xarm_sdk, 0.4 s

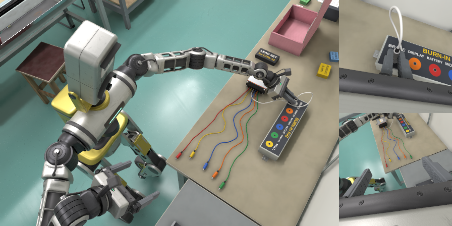R 364 -184 413, 25 78 -57, 95 -30 1, 110. L 660 538 66, 85 2 -53, 2 -100 -1, 11. Base. Camera 611 -349 1163, -32 44 -84, 86 50 -7
right.set_servo_cartesian([364.0, -183.5, 413.0, 179.2, -54.9, 73.0])
right.set_gripper_position(850)
left.set_servo_cartesian([659.7, 538.4, 65.9, -179.3, -57.7, 0.3])
left.set_gripper_position(86)
base.move(0.0, 0.0, 0.0)

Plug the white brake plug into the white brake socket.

right.set_servo_cartesian([363.2, -183.9, 413.4, 179.2, -55.0, 73.1])
left.set_servo_cartesian([658.6, 537.6, 70.9, -180.3, -57.7, 1.1])
left.set_gripper_position(209)
base.move(-0.2, 0.0, 0.0)
